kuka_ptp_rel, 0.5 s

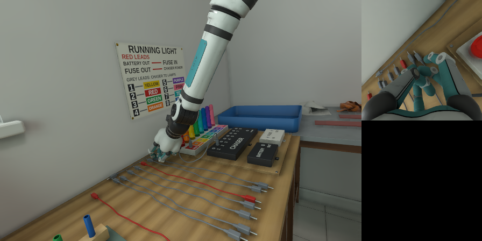R joints -7 54 94 -133 15 -34, 779 43 30, 67 -11 -73, -72 10 -68, 18, tips 0 29 99, 19 -6 146, 6 -9 116, -6 -10 116, -19 -6 146. Torso joints 659. Base. Camera 308 489 319, 59 -77 -24, -80 -58 -13

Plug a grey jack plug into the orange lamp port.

PTP_REL {A1 0.12, A2 -0.01, A3 0.09, A4 -0.48, A5 0.01, A6 0.39}
GRIP(19.0)
